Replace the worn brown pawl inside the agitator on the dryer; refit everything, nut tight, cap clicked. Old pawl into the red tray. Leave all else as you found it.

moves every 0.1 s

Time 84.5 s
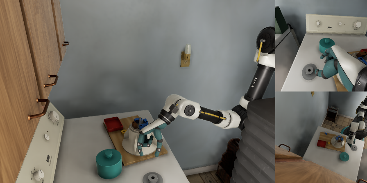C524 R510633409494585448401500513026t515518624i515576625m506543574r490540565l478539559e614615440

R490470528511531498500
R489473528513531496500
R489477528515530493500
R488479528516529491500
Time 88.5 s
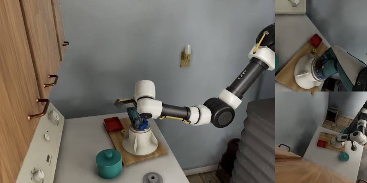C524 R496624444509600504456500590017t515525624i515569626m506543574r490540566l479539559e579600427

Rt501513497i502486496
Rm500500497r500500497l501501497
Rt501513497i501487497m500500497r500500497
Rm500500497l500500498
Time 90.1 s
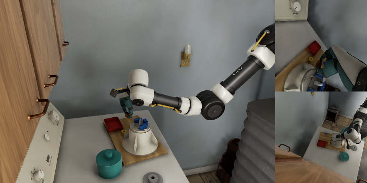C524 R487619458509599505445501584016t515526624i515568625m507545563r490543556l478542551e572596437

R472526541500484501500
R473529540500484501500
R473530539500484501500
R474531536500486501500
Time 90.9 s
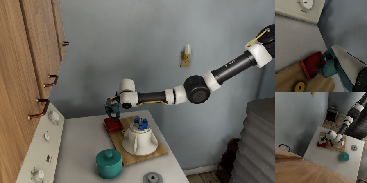C524 R468642484507599507420502561016t515526624i515568625m507545563r489543556l478542551e563586452

hold
R501498499
R501498499501500501500
hold
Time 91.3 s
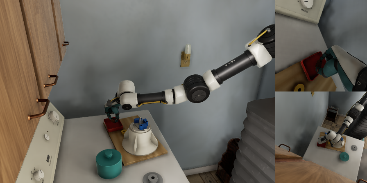C524 R467643485507600507420501560016t515526624i515568625m507545563r489543556l478542551e563585452

R502498499
hold
hold
R501502500500501500500
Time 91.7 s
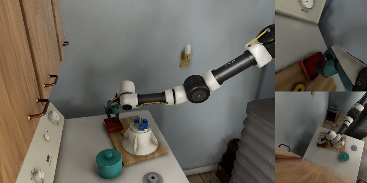C524 R467643485506599508420500560016t515526624i515568625m507545563r489543556l478542551e563586452

R500507500
R499509499500502500500
R500508498
R501504498
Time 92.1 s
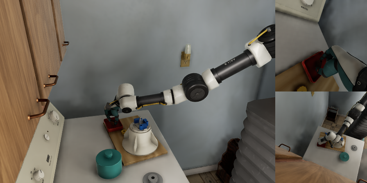C524 R466647485507599508421500562016t515526624i515568625m507545563r489543556l478542551e561583450

hold
hold
hold
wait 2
R502499500
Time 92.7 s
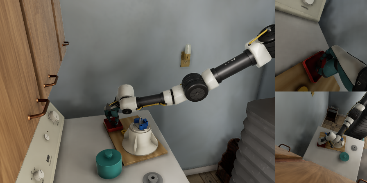C524 R466647485507599508421500562016t515526624i515568625m507545563r489543556l478542551e561583450

R502500500
R502501499
R502501499
hold
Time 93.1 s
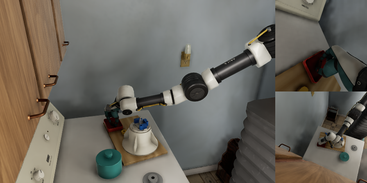C524 R467649485507599508421500562016t515526624i515568625m507545563r489543556l478542551e560582450

hold
Rt501510498i502490498
Rt500503499i500497499
Rt500499500i500501500
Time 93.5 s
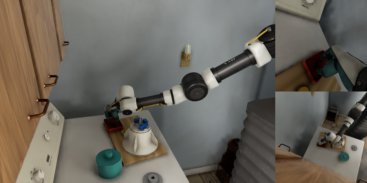C524 R467649485506599508421500562017t515525624i515568625m507545563r489543556l478542551e560582450

Rt500497500i500503500
Rt500497500i500503500
hold
Rm500499503r500499502l500499502
R502496499m500499506r500499504
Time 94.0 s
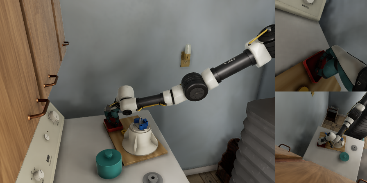C524 R467649485507599508421500562021t515522624i515572625m507544565r490542557l478541552e560582450

R502495499r501497505l501498505
Rm500500506r500499506l500499504
Rm500500505l500500503
Rm500499504r500501503l500500502
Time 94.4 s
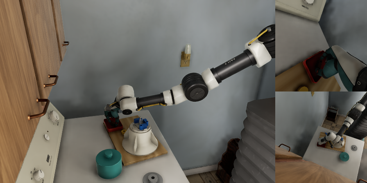C524 R467648485506599508421500562021t515522624i515572625m507544572r490540564l478540557e560583450

Rm500500502r500500502
Rm500500502r500500502l501500501
R502493500t500496500i500504500l501500501
R502484500500499500500r500500501
R506480501500494500500
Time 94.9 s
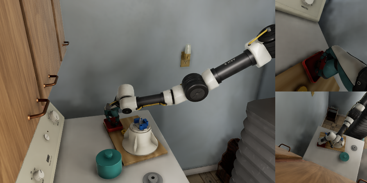C524 R467646485507599508421500562025t515519624i515575625m507544574r490540566l479540558e561583451

R512482501501487500500l500499501
R519488502502479499500
R523491503503472499500
R524494503503469499500
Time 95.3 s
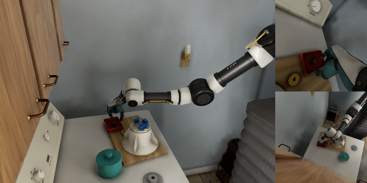C524 R472641486505599512408500539027t515518624i515576625m507544574r490540566l478539559e573593460

R523495503503467499500
R521496503503466499500
R520497503503467500500
R520498503503467500500
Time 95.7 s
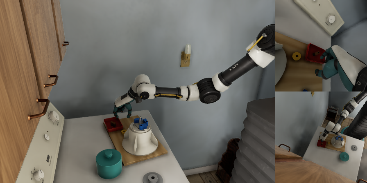C524 R480640488500599517400500501027t515518624i515576625m507544574r490540566l478539559e585596473

R520498503503467501500
R520498503503466501500
R520499504502466501500
R520499504502467502500
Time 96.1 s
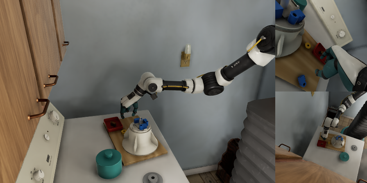C524 R488640489489597520413500451027t515518624i515576625m507544574r490540566l478539559e593592487

R520499505502467502500
R521500505502467503500
R522500506502467503500
R523502506501468503500
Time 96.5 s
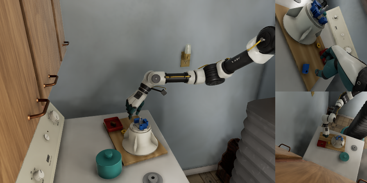C524 R496641491477596515443500418027t515518624i515576625m507544574r490540566l478539559e597584498

R523502506501470502500
R521504506501474502500
R517505505500480502500
R511504502500488501500
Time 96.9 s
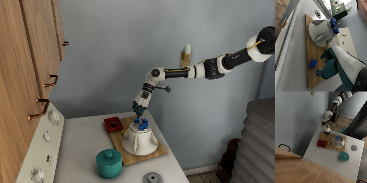C524 R503643493470595507476499403027t515518624i515576625m507544574r490540566l478539559e598579503

R505501501500495500500
R502499499
hold
hold
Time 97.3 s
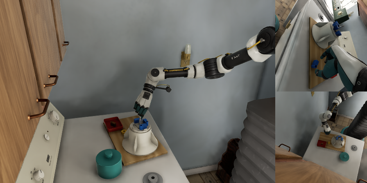C524 R504644493469595506480499402027t515518624i515576625m507544574r490540566l478539559e598579503

R500506500
R500512500
R500514500501499500500
R500510500
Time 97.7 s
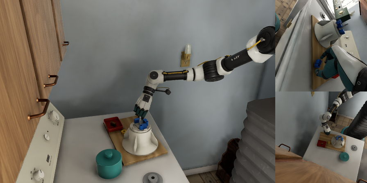C524 R504648494469595506481500402027t515518624i515576625m507544574r490540566l478539559e596582500

R500504499
hold
hold
Rt500505500i500495500
hold
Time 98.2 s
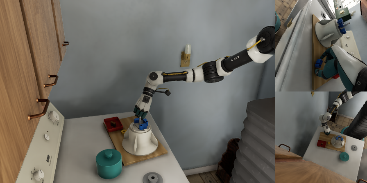C524 R504649494469595506481500402025t515519624i515575625m507544574r490540566l478539559e596583499

Ri500495500
Rt500504500i500495500
Ri500495500
Rt500503500i500494500
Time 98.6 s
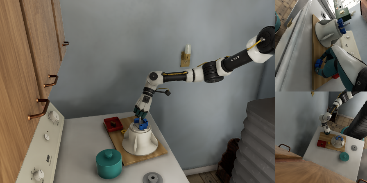C524 R504649494469595506481500402018t515524624i515570626m507544574r490540566l478539559e596583499

Rt501501500i501497500
Rt501506499i501493498m500500498r500500499l501500499
Rt501512498i502489497m500500497r500500497l501500497
Rt501513497i502488497m500500497
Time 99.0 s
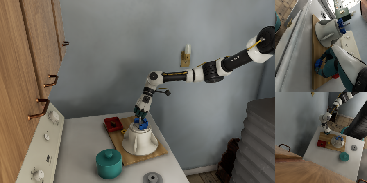C524 R504649494469595506481500402016t515524624i515567625m507544573r490540565l479539558e596583499

Rt501515497i502488497m500500497r500500497l501500497
Ri501487497m500500497r500500497l501501497
Rm500500497
Rt501513497m500500497r500500497l500500498
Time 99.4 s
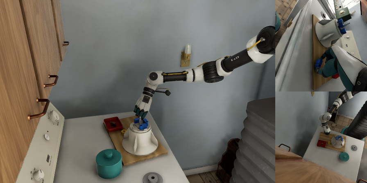C524 R504649494469595506481500402015t515525624i515567626m507544569r490540561l479540554e596583499

Rm500500497l500500498
Rm500500497r500501497l500500498
R501493499
R500482498500499500500m500500497r500501498l500501499
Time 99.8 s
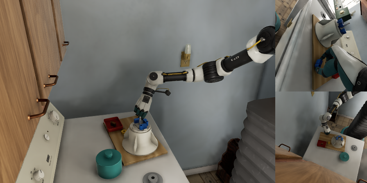C524 R504649494470595506481500402015t515525624i515567626m507544565r490541558l479540552e596582499

R499470494500496500500
R498460486500493500500
R498455478500490500500m500501499r499501499l500501499
R496454471500488500500
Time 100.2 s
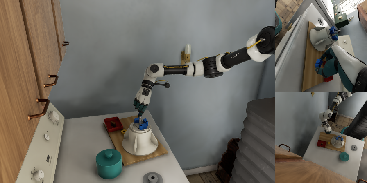C524 R503635489469595504490500401015t515525624i515567626m507544563r490541557l478541551e596577504

R495457466500486500500
R494459462500484499500r500502499
R494463460499484499500
R493465458499484500500
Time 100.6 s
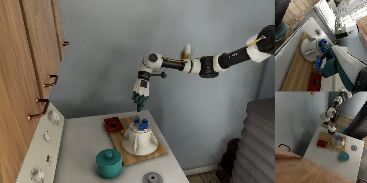C524 R501619475469595497510500401016t515525624i515567626m507545563r490543556l478542551e589577499

R493469455500484500500
R493473452500484500500
R493481453500486500500
R494491458500489500500
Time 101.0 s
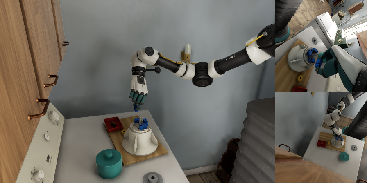C524 R498609457470595490531500405016t515525624i515567626m507545563r490543556l478542551e578582486

R496502466500491500500
R497512475500493500500
R499518484500495500500
R500520491500496500500
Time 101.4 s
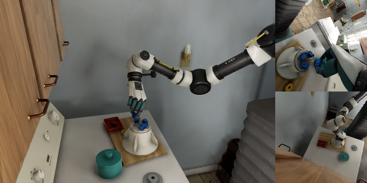C524 R496613446472595487541500409016t515525624i515567626m507545563r490543556l478542551e573587474

R501516496
R501508498
hold
hold
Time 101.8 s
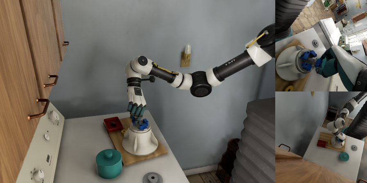C524 R496618445472595487542500409016t515525624i515567626m507545563r490543556l478542551e573588472

R502500499500498501500
R503502499500497501500t500513497
R503503499500497500500
R503503499500497500500
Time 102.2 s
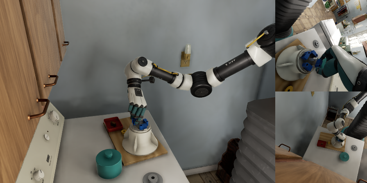C524 R497619445472595486545500411016t515525624i515567626m507545563r490543556l478542551e573588471

hold
hold
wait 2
R501499500500501500500
R501501500
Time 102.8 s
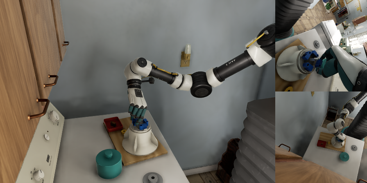C524 R497620445472595485546500411016t515525624i515567626m507545563r490543556l478542551e573588471

R502502500501501500500
R502502499
R501502499
R501503499
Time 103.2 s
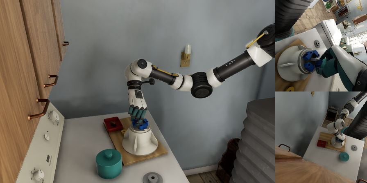C524 R497622445472595486546500411016t514525624i515567626m507545563r490543556l478542551e573589471

R501503499
R501503499
R501502499
R502501499
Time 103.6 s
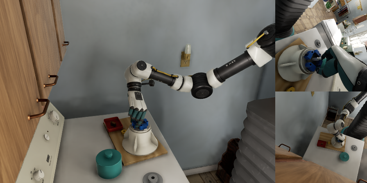C524 R497624445472595486546500411016t514525624i515567626m507545563r490543556l478542551e573589470

R502500499
hold
hold
Rt500507499i501493499
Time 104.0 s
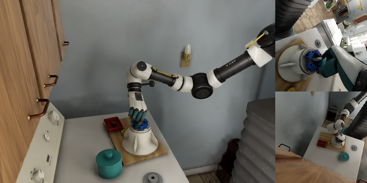C524 R497624445472595486545500411016t514525624i515567626m507545563r490543556l478542551e574590470

Rt500501500i500499500
Rt500498500i500502500
Rt500496500i500504500
Rt500492500i500509500m500499503r500499502l500499501
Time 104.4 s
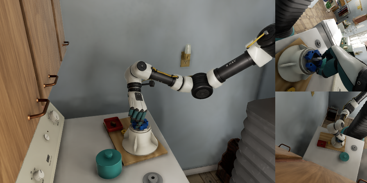C524 R497624445472595486545500411020t514523625i514570626m507545563r490543556l478542551e574590470

Rt500494500i500507500m500499507r500498506l501498505
Rt501497500i501504500m500498507r500499504l500499504
Ri501500500m499500506r500497504l500499503
Rm499500505r500498504l500499504
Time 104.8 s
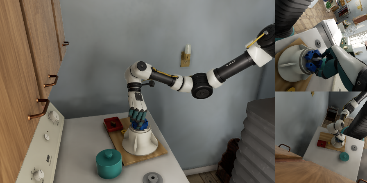C524 R497624445472595486545500411027t515517625i515576626m507543570r490541561l478540555e574590470

Rr500499505l501499504
hold
R501496500l501500502
Rm500500501
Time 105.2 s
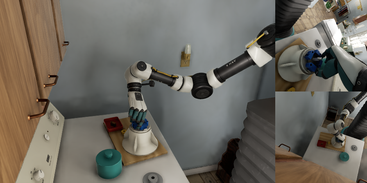C524 R497624445472595486545500411027t515517625i515576626m506543573r490540566l479539559e574590470

hold
hold
R502488498500502500500
R503478496501505498500
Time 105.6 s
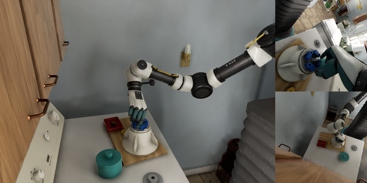C524 R497622445472595486545500411027t515517625i515576626m506543574r490540566l479539560e574589471

R506475489502510496500
R509480479503515493500
R512489470503521489500
R512497465503526486500
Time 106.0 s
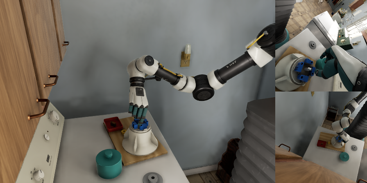C524 R501615437482598496522500403027t515517625i515576626m506543574r490540566l479539560e575591469

R511505466501529485500
R510509468500530484500
R509513473499530484500
R508515474497530484500
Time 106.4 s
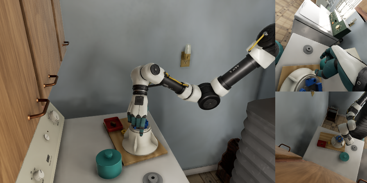C524 R504619426500600500487500401027t515517625i515576626m506543574r490540566l479539560e578598459

R508517476496531485500
R507517478494530485500
R507519479492530486500
R507520480491530487500
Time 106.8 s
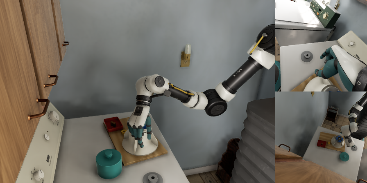C524 R508628416521597485443499418027t515517625i515576626m506543574r490540566l479539560e584603454

R508522480490530488500
R508523481489530489500
R508526480488530490500
R508527479487529492500
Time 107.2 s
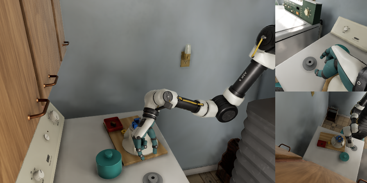C524 R511637408524589461415500447027t515517625i515576626m506543574r490540566l479539560e595609451

R508527480488526494500
R508525482490521496500
R506519486493515498500
R504514489495509499500
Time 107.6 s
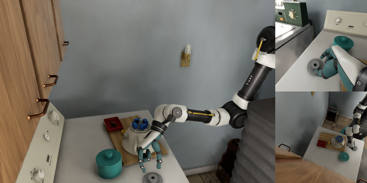C524 R513646401516582445404499471027t515517625i515576626m506543574r490540566l479539560e607613446

R502507494498504499500
hold
hold
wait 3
R500499499
